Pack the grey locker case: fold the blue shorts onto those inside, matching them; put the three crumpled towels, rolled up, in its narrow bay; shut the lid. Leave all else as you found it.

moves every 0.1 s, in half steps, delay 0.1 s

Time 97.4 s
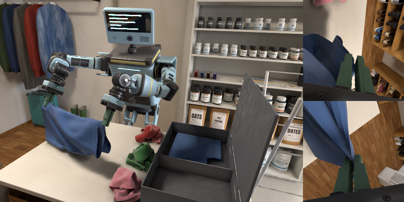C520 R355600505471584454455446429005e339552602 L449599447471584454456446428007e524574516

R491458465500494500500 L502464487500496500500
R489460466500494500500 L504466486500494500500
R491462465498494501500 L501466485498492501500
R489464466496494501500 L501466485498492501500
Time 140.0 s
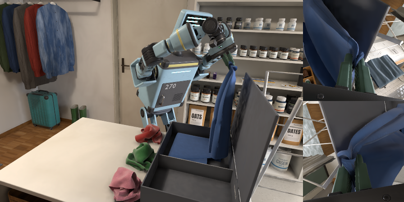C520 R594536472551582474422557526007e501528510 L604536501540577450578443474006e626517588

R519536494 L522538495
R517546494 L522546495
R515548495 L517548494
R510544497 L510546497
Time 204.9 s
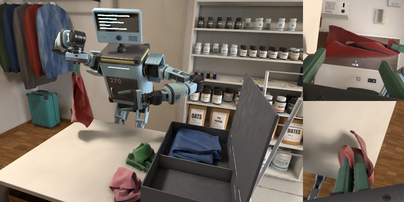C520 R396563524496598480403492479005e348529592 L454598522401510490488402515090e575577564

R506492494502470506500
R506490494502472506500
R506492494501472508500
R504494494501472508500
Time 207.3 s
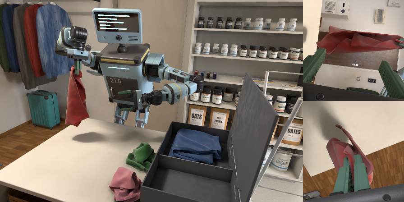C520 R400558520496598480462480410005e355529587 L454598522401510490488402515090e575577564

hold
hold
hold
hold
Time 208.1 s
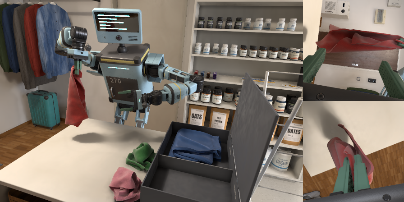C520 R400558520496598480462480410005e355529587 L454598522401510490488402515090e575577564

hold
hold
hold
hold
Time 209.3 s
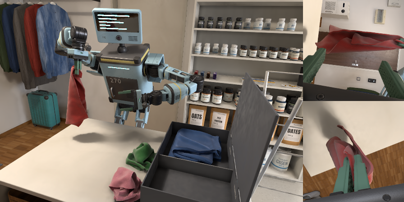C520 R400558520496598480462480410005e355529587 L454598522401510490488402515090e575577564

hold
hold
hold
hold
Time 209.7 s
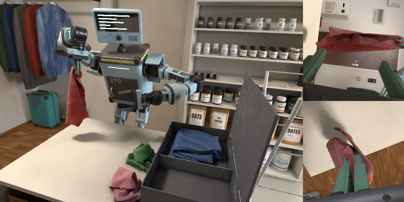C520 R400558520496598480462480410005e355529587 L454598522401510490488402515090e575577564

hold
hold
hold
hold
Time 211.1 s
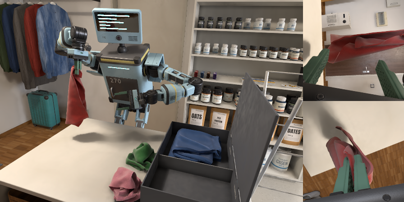C520 R400558520496598480462480410005e355529587 L448599524403510480483408536079e573581562

L475506508475492495500
L475504506473492496497
L475504508473492496500
L475504508473492496496
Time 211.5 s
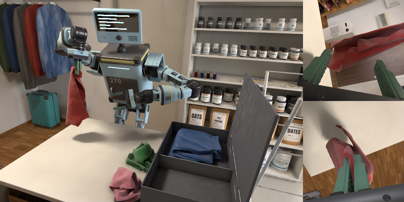C520 R400558520496598480462480410005e355529587 L443600525404508472478418552073e569586560

L473504509473492494500
L471504509471490495497
L471504509471490495500
L473504509471490495496
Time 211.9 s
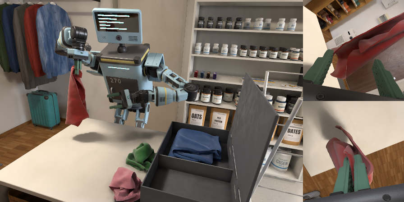C520 R400558520496598480462480410005e355529587 L437600527407505464471431567066e564591557

L473502509471492495500
L471504509471492495497
L473504509471490495500
L473504509473490496497
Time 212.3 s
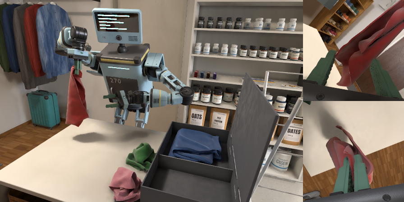C520 R400558520496598480462480410005e355529587 L431601529409499458464449578059e558597553

L473504509473492496500
L475504508473492496497
L475502508475492495500
L475502508475492495497
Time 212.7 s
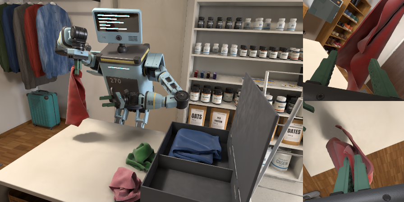C520 R400558520496598480462480410005e355529587 L425602531412492452457467584053e550603551

L478502509475492495500
L480504509478494497500
L479502507480494496500
L479502507480494496495
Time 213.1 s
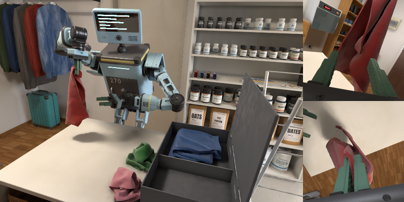C520 R400558520496598480462480410005e355529587 L420602533415486449452484586050e543607550

L479500507480494496500
L482502508480494496500
hold
L496500501
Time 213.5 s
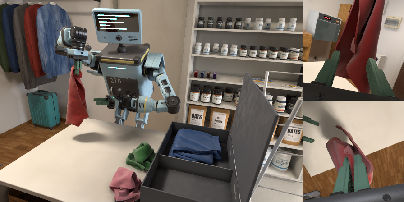C520 R400558520496598480462480410005e355529587 L415602535417480448447499585045e537611550

L500500500500500500500
L500500500
L500500500500500500489
L494496494
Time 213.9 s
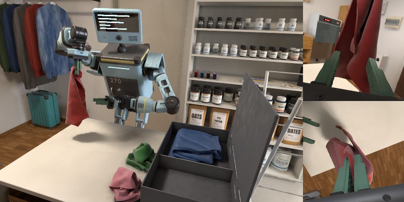C520 R400558520496598480462480410005e355529587 L415602535417479448447500585045e537611550

L482492485500500500487
L472488478
L464484474
L464486474
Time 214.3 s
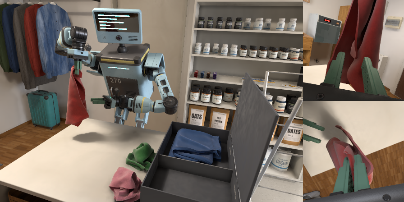C520 R400558520496598480462480410005e355529587 L410600531417479448447500585030e533611548

L468490479
L470492480e470490487
L475494483e475490489
L484494484e485494492
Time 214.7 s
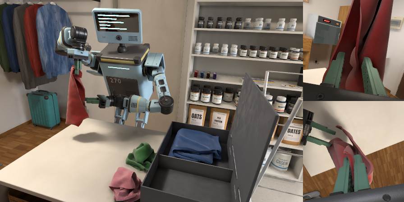C520 R400558520496598480462480410005e355529587 L403598526417479448447500585030e526609545

L496498482e496496495
L498498482e499494496
L498496482e497494497
L491494486e490496495
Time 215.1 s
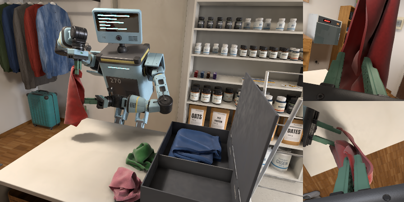C520 R400558520496598480462480410005e355529587 L402597522417480448447500585030e524608544

L484496489e484498495
L487496492e486498496
L495498497e493498498
Le498500501
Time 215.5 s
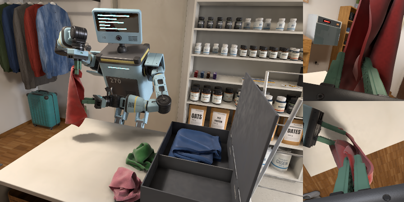C520 R400558520496598480462480410005e355529587 L399597520417479448447500585030e522607543

hold
hold
hold
hold
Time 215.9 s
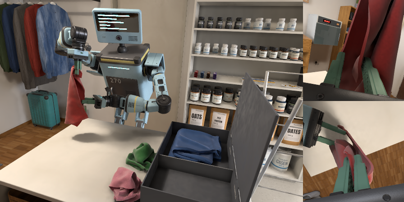C520 R400558520496598480462480410005e355529587 L399597520417480448447500585030e522607543

hold
hold
hold
hold
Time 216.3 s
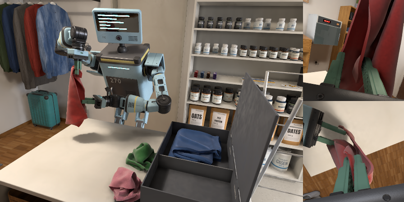C520 R400558520496598480462480410005e355529587 L399597520417480448447500585030e522607543

hold
hold
hold
hold
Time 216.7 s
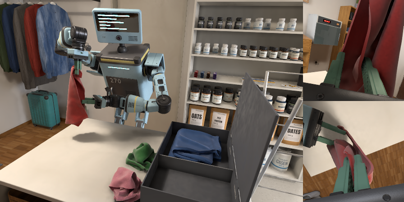C520 R400558520496598480462480410005e355529587 L399597520417480448447500585030e522607543

hold
hold
hold
hold
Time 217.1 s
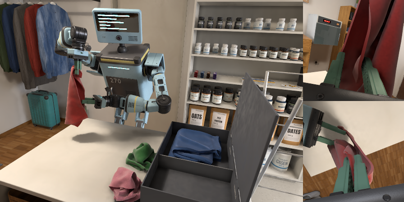C520 R400558520496598480462480410005e355529587 L399597520417480448447500585030e522607543

hold
hold
hold
hold
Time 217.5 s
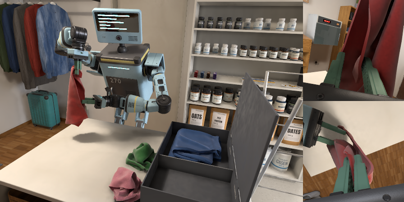C520 R400558520496598480462480410005e355529587 L399597520417480448447500585030e522607543

hold
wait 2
L491498499500500500493
L482496497500500500490
L484498501500500500490
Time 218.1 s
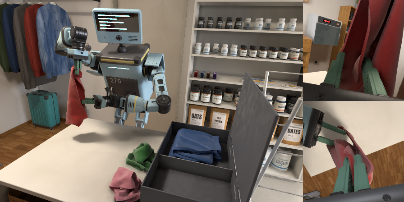C520 R400558520496598480462480410005e355529587 L399597520417480448447500585029e521607543

L490500503500500500480
hold
hold
hold
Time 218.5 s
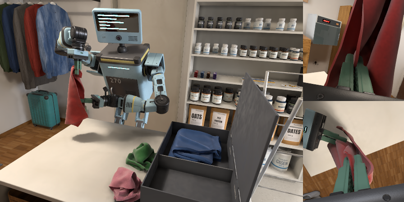C520 R400558520496598480462480410005e355529587 L396596520417480448447500585003e519607542

hold
hold
hold
hold
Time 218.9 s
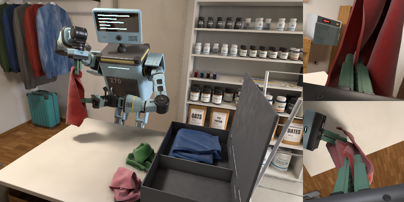C520 R400558520496598480462480410005e355529587 L396596520417480448447500585003e519607542

hold
hold
hold
hold
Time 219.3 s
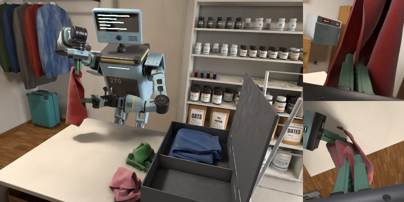C520 R400558520496598480462480410005e355529587 L396596520417480448447500585003e519607542

hold
hold
hold
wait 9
R497500499501498497500 L501498497500508500500
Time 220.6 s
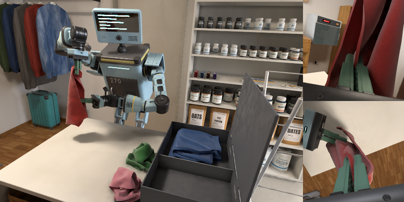C520 R400558520496598480462480410005e355529587 L396596520417480448447500585003e519607542

R493500498502498493500 L504498494499516498500
R493502498503496489500 L506500492501518497500
R493502498503496489500 L504502494501520497500
R493502498503496491500 L504500494501520496500
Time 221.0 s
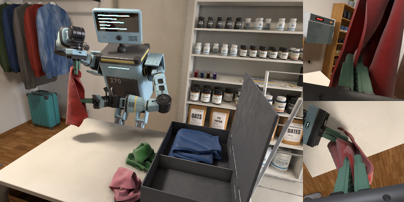C520 R399558519501598481462483409005e353530588 L397596519413481455455500589003e522605542

R493502498503496491500 L504498494501520497500
R493502498503496491500 L506498492501522497500
R491502499503496489500 L504500494501522497500
R493502498503496489500 L504498494499522498500
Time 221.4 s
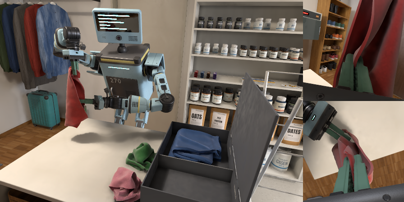C520 R397558519509598483463487408005e351533588 L398596518406483469469501595003e526605542

R491502499503496489500 L504498494499524496500
R491502499503498489500 L506500494501524496500
R491502499504498488500 L508500493501524496500
R493502498504496488500 L508500493501524497500
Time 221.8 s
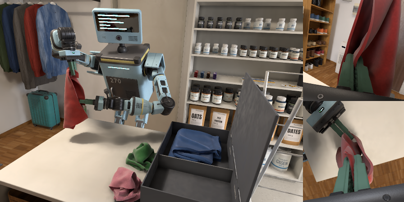C520 R395559518518597485464492407005e348535588 L399596516402486486485501599003e526613547

R493502498503496489500 L510498492501524497500
R491502497502496487500 L510498492501526496500
R491502497504496486500 L510496492501524496500
R491504497503498489500 L510496491499518490500
